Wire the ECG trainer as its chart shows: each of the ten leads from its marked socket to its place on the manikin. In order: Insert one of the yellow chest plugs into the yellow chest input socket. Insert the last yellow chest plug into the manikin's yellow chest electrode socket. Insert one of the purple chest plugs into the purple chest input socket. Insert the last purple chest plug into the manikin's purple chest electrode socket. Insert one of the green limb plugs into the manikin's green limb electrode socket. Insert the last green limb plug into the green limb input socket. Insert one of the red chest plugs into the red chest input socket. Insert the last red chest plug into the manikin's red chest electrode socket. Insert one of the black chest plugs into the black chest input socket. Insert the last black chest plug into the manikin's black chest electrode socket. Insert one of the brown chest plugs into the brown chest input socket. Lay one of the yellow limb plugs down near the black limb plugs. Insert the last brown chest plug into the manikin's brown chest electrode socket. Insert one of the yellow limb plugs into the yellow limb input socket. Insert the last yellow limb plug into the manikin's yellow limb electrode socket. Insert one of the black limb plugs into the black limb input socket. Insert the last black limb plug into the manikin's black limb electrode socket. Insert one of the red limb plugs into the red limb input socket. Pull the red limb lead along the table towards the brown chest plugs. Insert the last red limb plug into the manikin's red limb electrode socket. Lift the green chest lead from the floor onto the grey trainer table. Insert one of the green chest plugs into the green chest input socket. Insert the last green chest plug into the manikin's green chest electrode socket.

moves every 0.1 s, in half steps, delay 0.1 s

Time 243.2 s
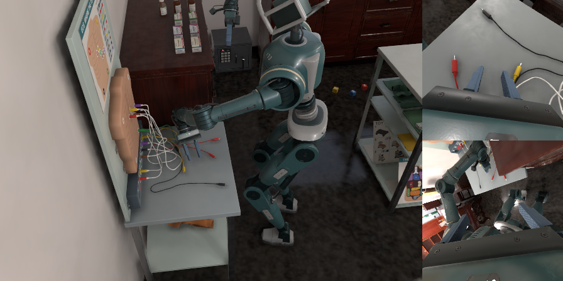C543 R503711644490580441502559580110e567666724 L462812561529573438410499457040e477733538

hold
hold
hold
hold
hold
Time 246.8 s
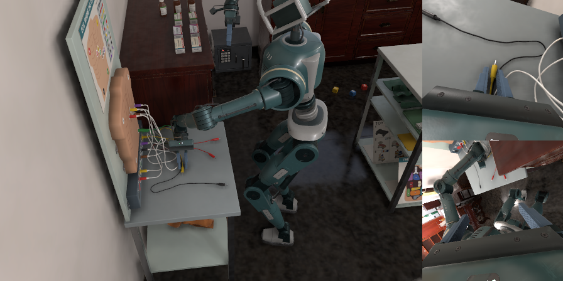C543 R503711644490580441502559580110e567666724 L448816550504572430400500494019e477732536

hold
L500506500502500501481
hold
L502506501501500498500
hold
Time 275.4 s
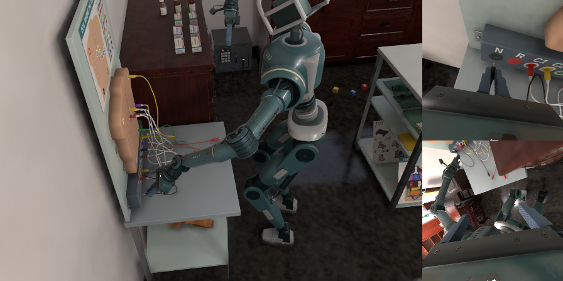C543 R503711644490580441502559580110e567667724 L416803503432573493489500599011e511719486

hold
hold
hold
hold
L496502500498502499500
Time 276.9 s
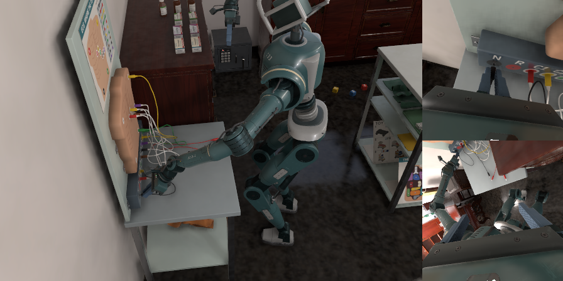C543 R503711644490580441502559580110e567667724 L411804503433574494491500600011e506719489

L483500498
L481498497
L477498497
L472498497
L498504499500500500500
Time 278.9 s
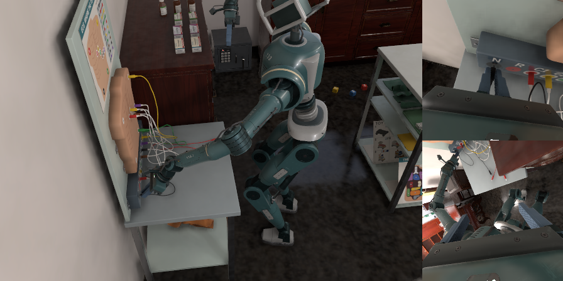C543 R503711644490580441502559580110e567667724 L410804503434575494491500600011e505719489

hold
L500500500
L500502500500500500510
L500502500500500500507
L500502500
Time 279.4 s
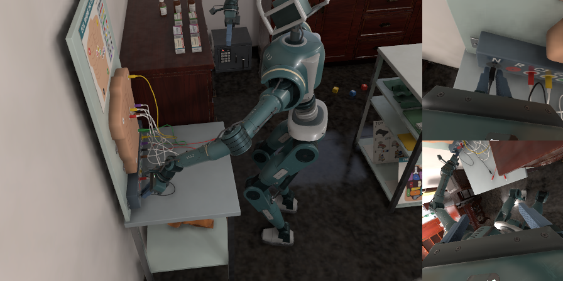C543 R503711644490580441502559580110e567667724 L410804503434575494491500600021e505719489

hold
hold
L500500500501500503500
L502500501501500507482
hold
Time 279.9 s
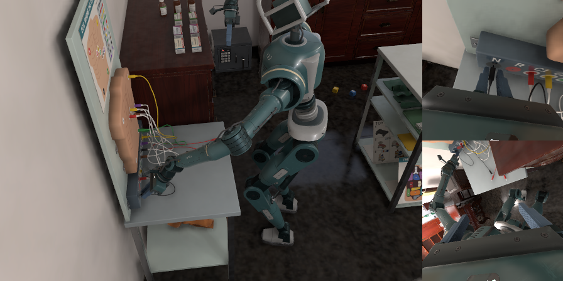C543 R503711644490580441502559580110e567667724 L410804503433574494491500600012e506720489

hold
hold
L500500500
L496500500
L491500500
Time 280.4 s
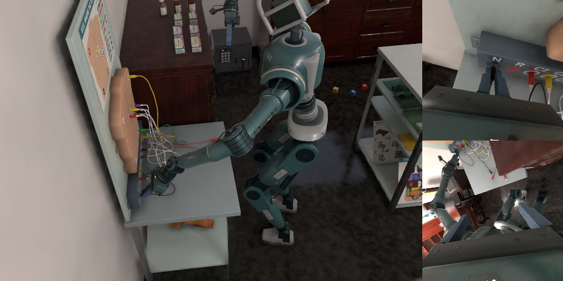C543 R503711644490580441502559580110e567667724 L410804503432573494491500600011e506720489

L487500498
L483500498
L477500497
L472498497
hold
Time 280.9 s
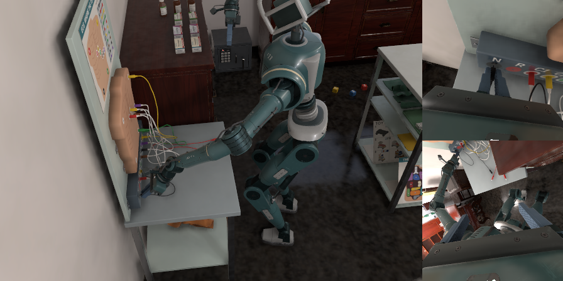C543 R504711644490580441502559580110e567667724 L410804503433574494491500600011e505719490

L498504499500500500500
hold
hold
hold
L497504501
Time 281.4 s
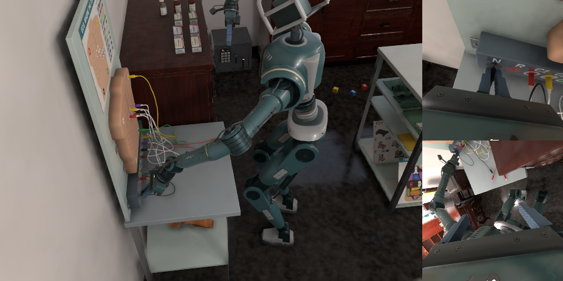C543 R503711644490580441502559580110e567667724 L410804503433574494491500600011e505719490

hold
hold
hold
hold
hold
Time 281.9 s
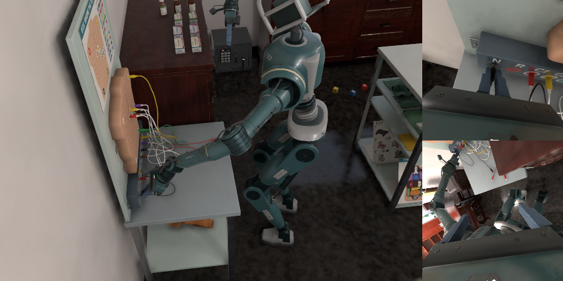C543 R503711644490580441502559580110e567667724 L410804503433574494491500600011e505719490

hold
L498504499500500500510
L498504499500500500507
hold
hold
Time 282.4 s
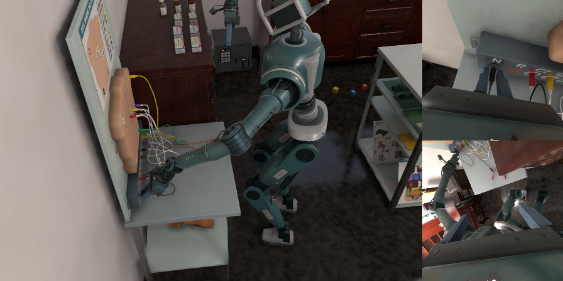C543 R503711644490580441502559580110e567667724 L409805503433574494491500600018e505720490

hold
L502498501499500502500
L504498502498500504483
L504498500500498504500
L502498501
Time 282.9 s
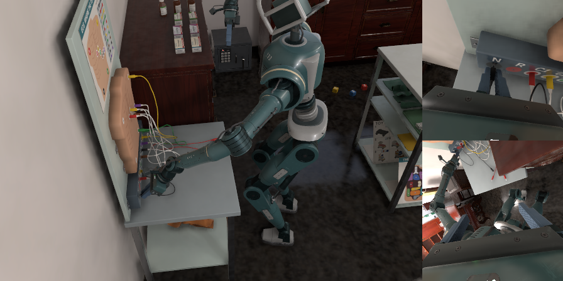C543 R503711644490580441502559580110e567667724 L410805503432573493490500600011e506720489

hold
hold
L498496499499500497500
L494496499500500496500
L489496499500500496500
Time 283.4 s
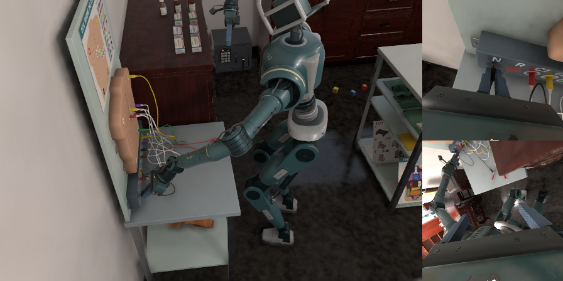C543 R503711644490580441502559580110e567667724 L410804503434575493490500600011e505719490

L485496499
L481496497
L477496497
L477496497501500503500
hold
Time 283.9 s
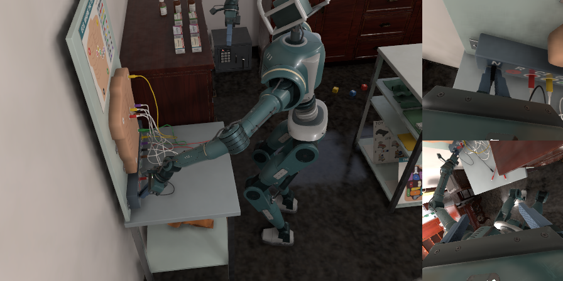C543 R503711644490580441502559580110e567667724 L408805503435576494490500600011e503719491

L498500499499500502500
L498498499
hold
hold
hold
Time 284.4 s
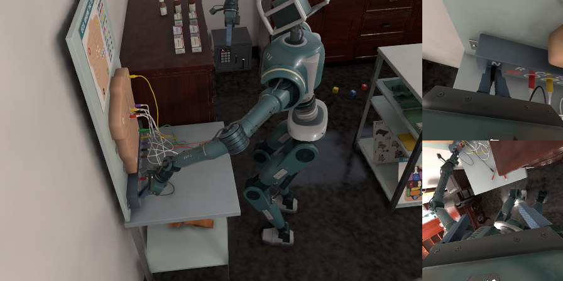C543 R503711644490580441502559580110e567667724 L408805503435576493490500600011e503719491

hold
hold
hold
hold
L498496499501500503510
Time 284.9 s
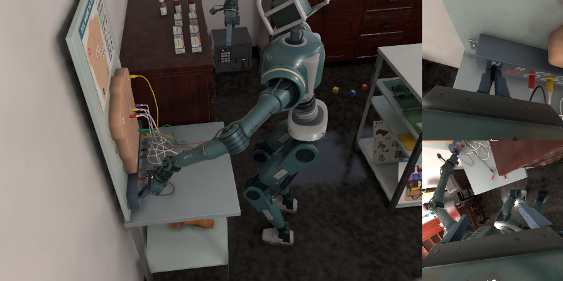C543 R503711644490580441502559580110e567667724 L408805503435576493490500600011e503719491

L498496499501500503508
hold
hold
L503494499
L513480500
L531472504
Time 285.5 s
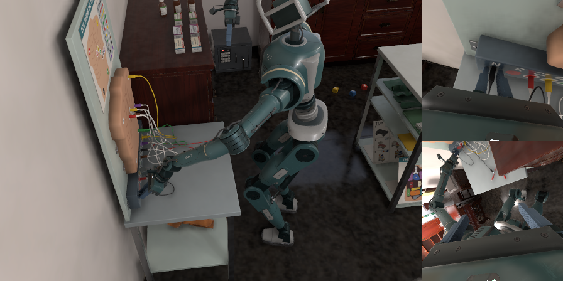C543 R503711644490580441502559580110e567667724 L408803503434575494490500600019e505718489

L557476506
L585484509500500496500
L613488511500500491500
L628486517502500487500
L635486520502500483500
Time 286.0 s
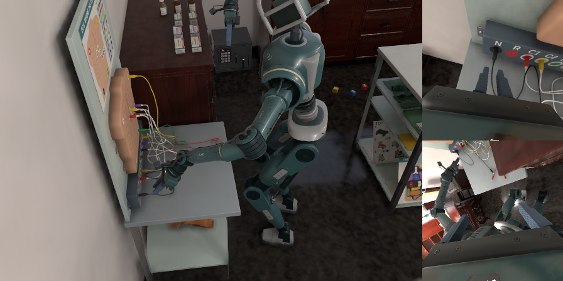C543 R503711644490580441502559580110e567667724 L433797505438578493490500600019e526717479

L635486525501498476500
L634488531503498468500
L626490538505490462500e560502492
L614492545514470458500e529506496
L596496550521448457500e498504499
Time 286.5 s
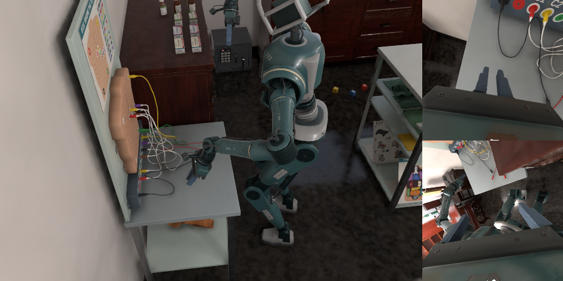C543 R503711644490580441502559580110e567667724 L464793512459591493484501599019e544717475

L576500549524428461500e471500504
L556502548520416463500e450498506
L542502546515408465500
L531504542509406469500
L523504543503404472500
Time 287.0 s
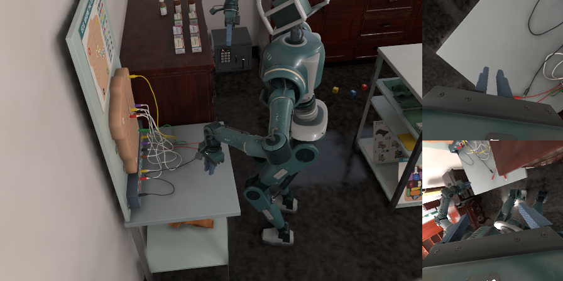C543 R503711644490580441502559580110e567667724 L480793524495600494423500564019e532716477

L517506542497404474500
L512506544491404473500
L508506542486406475500
L504506542480408477500e428496533
L499510542476406477521e427494540
